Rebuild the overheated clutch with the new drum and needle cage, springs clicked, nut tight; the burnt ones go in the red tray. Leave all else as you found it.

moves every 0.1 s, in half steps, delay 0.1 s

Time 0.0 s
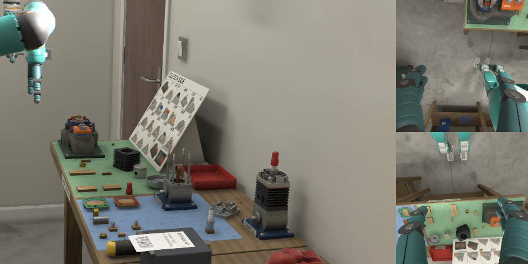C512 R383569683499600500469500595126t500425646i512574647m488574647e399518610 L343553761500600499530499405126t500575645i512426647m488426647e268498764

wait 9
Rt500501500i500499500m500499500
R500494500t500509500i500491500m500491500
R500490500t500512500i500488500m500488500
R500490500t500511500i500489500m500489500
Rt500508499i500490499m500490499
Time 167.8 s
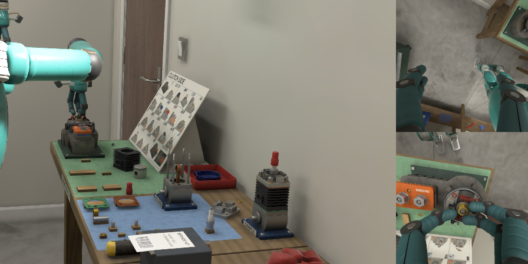C512 R400600758500600500450500586017t500482630i512520631m488510628e420546687 L324553793500600500563499422126t500575645i512426647m488426647e253498768

Ri500499500m500505502
Ri500499500m500503501
Rm500502501
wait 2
Rt500502500i500499500m500499500
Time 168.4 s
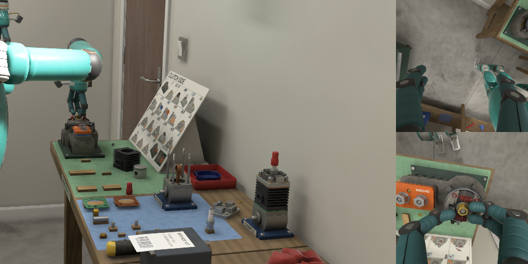C512 R400600758500600500449500586022t500480629i512519631m488518630e420546687 L324553793500600500563499422126t500575645i512426647m488426647e253498768

R500500500500498500500t500504499i500497499m500498499
R500500500500494500500t500501500i500499500m500499500
R500500502500484500500
R502502502500454500500e502492502
R502502504500426500500
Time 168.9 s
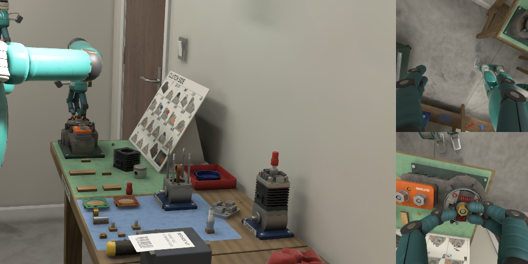C512 R400600758500600500445500583018t500482629i512517630m488517630e420546687 L324553793500600500563499422126t500575645i512426647m488426647e253498768

R502500502498412500500
R500498502498414500500
R500500500500446500500
R500502500500478500500
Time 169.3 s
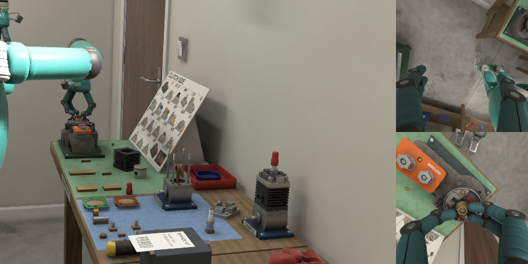C512 R400600759500600500408500539019t500482629i512517630m488517630e420545687 L324553793500600500563499422126t500575645i512426647m488426647e253499768

hold
hold
hold
R500500500500498500500t500504500i500495500m500496500
R502500500
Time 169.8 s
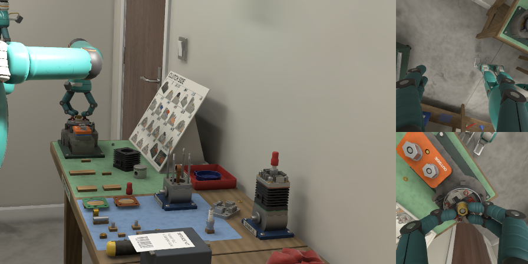C512 R400600759500600500405500530019t500482629i512517630m488517630e420545687 L324553793500600500563499422126t500575645i512426647m488426647e253499768

R502500500500498500500t500504500i500495500m500495500
Rt500503500i500495500m500495500
Rt500503500i500500499m500495500
Rt500503500i500501499m500495500
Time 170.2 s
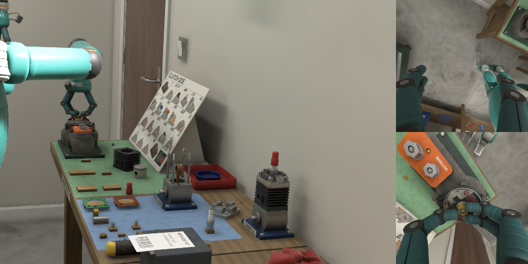C512 R400600759500600500404500528010t500486629i512513631m488512630e420545687 L324553793500600500563499422126t500575645i512426647m488426647e253498768

Rt500499500m500495500
R500500500500502500500m500495500
R500500498500512500500m500494499
R502500498500522500500t500507496i500495498m500495496
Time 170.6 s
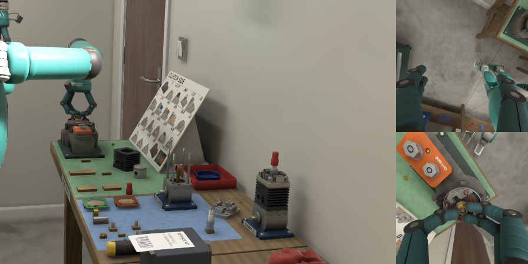C512 R400600759500600500405500530008t500486630i512514630m488509632e420545687 L324553793500600500563499422126t500575645i512426647m488426647e253498768

R502500498500528500500t500514492i500490495m500490492
R502500498500528500500t500519488i500485492m500485489
hold
R500502498500506500500m500483488
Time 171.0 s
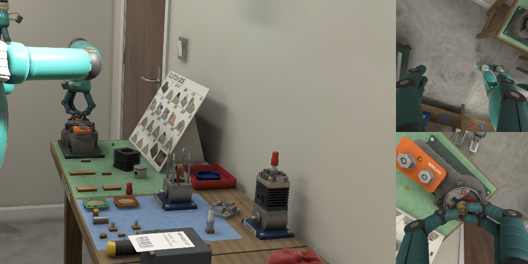C512 R400600759500600500411500546008t500487630i512515630m488510632e420545687 L324553793500600500563499422126t500575645i512426647m488426647e253498768

Rt500518487i500484491
hold
hold
R500502498500514500500
R500502498500526500500
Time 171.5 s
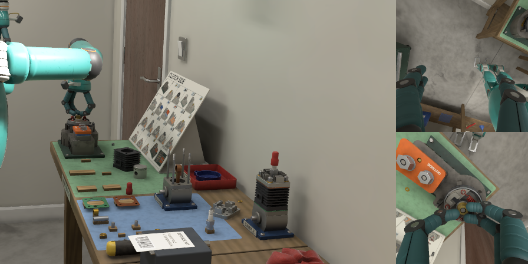C512 R400600759500600500412500547008t500487630i512515630m488510632e420545687 L324553793500600499563499422126t500575645i512426647m488426647e253498768

R500502498500530500500
R500502498500528500500e502496498
R500502498500518500500
hold
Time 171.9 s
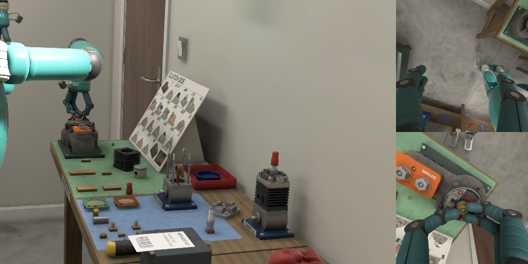C512 R400600759500600499422500562008t500487630i512515630m488510632e420545687 L324553793500600500563499422126t500575645i512426647m488426647e253498768

hold
R500502498502514500500
R500502498502526500500
R500502498500530500500
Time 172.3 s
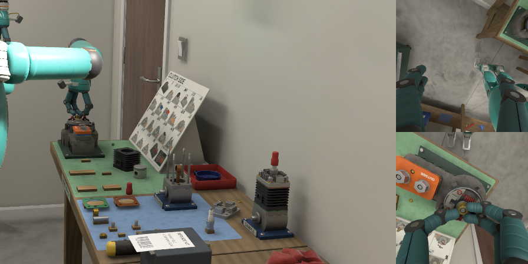C512 R400600759500600500425500567008t500487630i512515630m488510632e420545687 L324553793500600499563499422126t500575645i512426647m488426647e253499768

R500502498500528500500
R500502498500518500500m500484489
hold
R500502500500504500500
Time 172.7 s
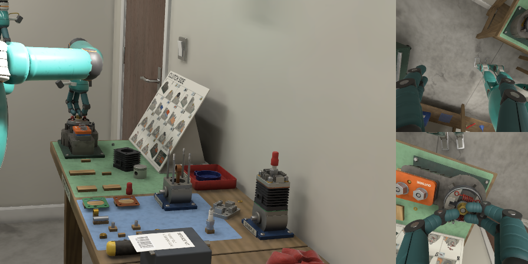C512 R400600758500600500438500578008t500487630i512514630m488511632e420546687 L324553793500600500563499422126t500575645i512426647m488426647e253499768

hold
hold
R500502500500514502500
R500502500500526502500
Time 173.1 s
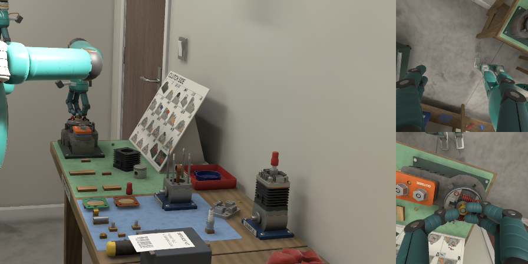C512 R400600758501600500438500579008t500487630i512514630m488511632e420546687 L324553793500600500563499422126t500575645i512426647m488426647e253499768

R500502500500530500500
R502502500500528500500
R502502500500520500500
hold
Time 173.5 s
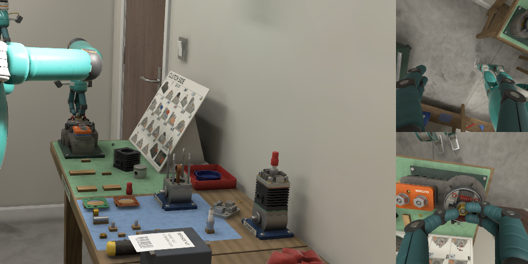C512 R400600758500600500453500588009t500487631i512513631m488512633e420546687 L324553793500600500563499422126t500575645i512426647m488426647e253499768

Rt500519486i500487492m500480488
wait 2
Rt500510493i500493496m500490494
Rt500500499i500499500m500499500
Rt500498500i500502500m500501500
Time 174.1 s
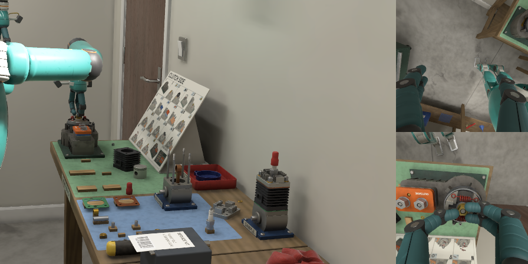C512 R400600758501600500456500590009t500487631i512512631m488513633e420546687 L324553793500600500563499422126t500575645i512426647m488426647e253499768

Rt500497500i500503500m500503500
Rt500496500i500505500m500505500
Rt500493500i500509501m500508499
Rt500495500m500505499
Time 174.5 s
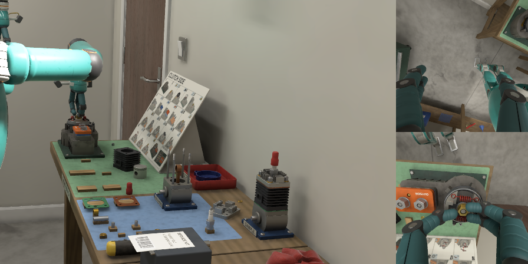C512 R400600758500600500457500590016t500483630i512515630m488516633e420546687 L324553793500600500563499422126t500575645i512426647m488426647e253499768

Rt500497499i500503500m500503498
Rt500500499m500500499
hold
R498498500i500499500
R496496500
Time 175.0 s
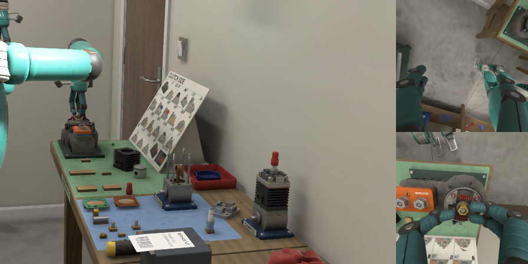C512 R400600758500600500457500590023t500480629i512520631m488520631e420546687 L324553793500600500563499422126t500575645i512426647m488426647e253499768

R496496500500488500500
R498498500500466500500
R500500500500442500500
R500500500498422500500
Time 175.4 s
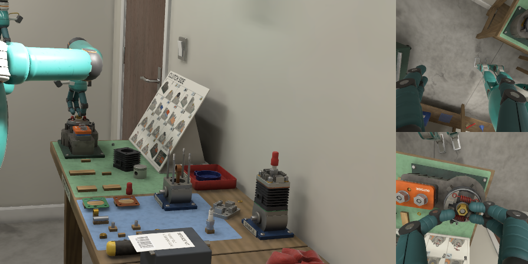C512 R400599758500600500442500581023t500480629i512519631m488519631e420546687 L324553793500600500563499422126t500575645i512426647m488426647e253499768

R502500502498412500500e500490502
R502500502498408500500
R502500500500406500500
R500500500500406500500
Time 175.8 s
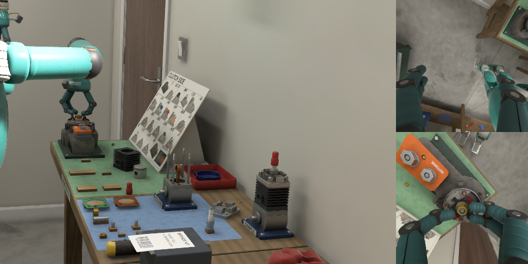C512 R400599758500600500405500530023t500480629i512519631m488519631e420545687 L324553793500600500563499422126t500575645i512426647m488426647e253499769

R500500502498414500500
R500500502498430500500
R500502500500452500500
R500506500500478500500
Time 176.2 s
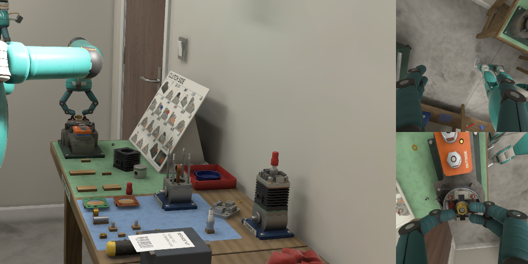C512 R400599759500600500404500473023t500480629i512519631m488519631e420544687 L324553793500600500563499422126t500575645i512426647m488426647e253499769

R500508500
R500506500
R500506500
R502508500
R502508500
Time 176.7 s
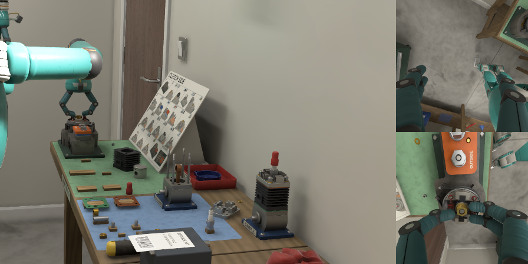C512 R400600759500600500405500468022t500480629i512519630m488519630e420545687 L324553793500600500563499422126t500575645i512426647m488426647e253499769

R502510500
hold
hold
R502510500
Rt500500501
Ri500500501
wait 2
R502502500m500500502
R502492500
R500480500i500500501
R500470500t500496500i500504500m500504500e500476500
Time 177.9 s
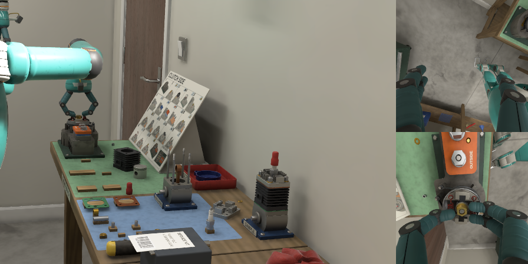C512 R400600759500600500405500468022t500480630i512519631m488519631e420545687 L324553793500600499563499422126t500575645i512426647m488426647e253499769

R498456500t500488501i500512500m500513499e498468500
R494442498t500497500i500503500m500503499
R473430486t500492499i500508499m500508499
R451428477t500491505i500513510m500513510
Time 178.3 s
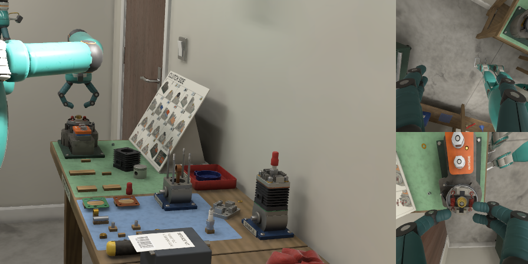C512 R399591758500600500405500468037t500472631i512526631m488527631e420539687 L324552793501600500563499422126t500575645i512426647m488426647e253499768

R440434472t500486512i500517514m500517514
R442446472t500487513
R453460477
R469474484m500501502
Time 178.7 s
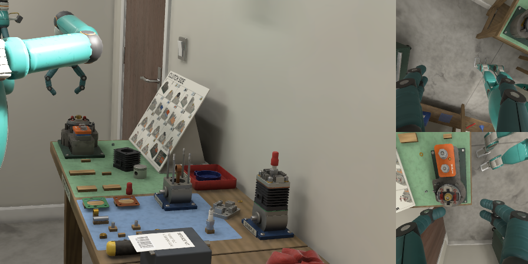C512 R388577753501600500405501468065t500460641i512542644m488542643e420532687 L324553793500600500563499422126t500575645i512426647m488426647e253499768

R486488493
R496496498
hold
hold
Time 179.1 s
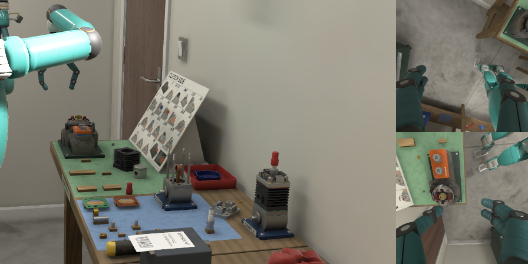C512 R384573751501600500405501468070t500456644i512543645m488543645e419530687 L324553793500600500563499422126t500575645i512426647m488426647e253499768

hold
hold
hold
hold
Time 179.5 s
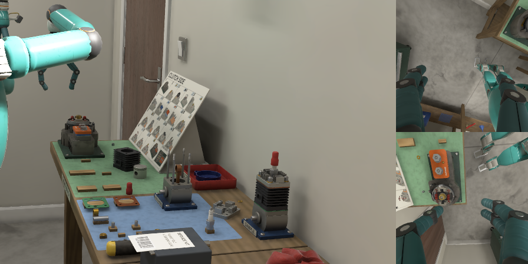C512 R384573751500600500405500468070t500456644i512543645m488543645e419531687 L324553793500600500563499422126t500575645i512426647m488426647e253499768

hold
hold
hold
hold
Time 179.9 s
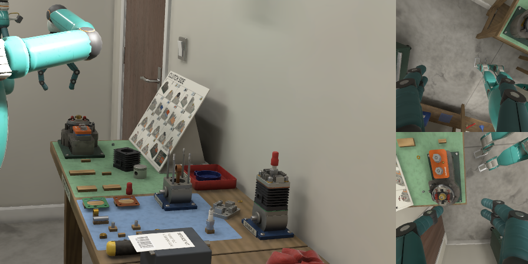C512 R384573751500600500405500468070t500456644i512543645m488543645e419531687 L324553793500600500563499422126t500575645i512426647m488426647e253499768

done
